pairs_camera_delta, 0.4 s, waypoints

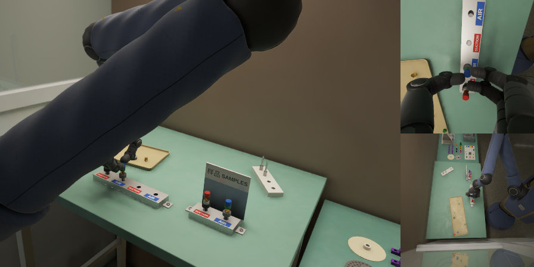R -225 90 895, -9 92 38, -50 29 -82, 6, tips 0 -16 158, 15 15 160, -15 10 158. Base. Camera 501, 9 -92 -37

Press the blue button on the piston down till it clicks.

position x=+15 y=-17 z=-3 rotation rx=-0.2 ry=+0.0 rz=-0.1 grip=+9 thumb thumb_x=+0 thumb_y=-4 thumb_z=+0 index index_x=+0 index_y=+4 index_z=+0 middle middle_x=+0 middle_y=+6 middle_z=+1 | base forward=+0 left=+0 turn_left=+0.0
